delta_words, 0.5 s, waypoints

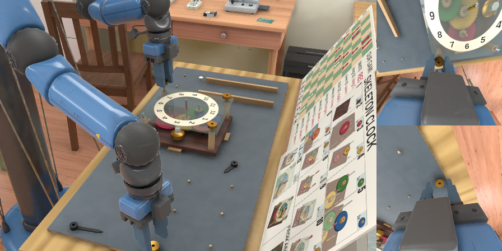R -71 641 553, 7 100 -5, -61 0 -79, 37. L -70 567 1073, 7 100 -5, -62 0 -79, 24. Base. Camera 685, 0 56 83, 100 0 0

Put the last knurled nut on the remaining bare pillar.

R down 9 tipaway 0 L down 4 close 24 B500500500
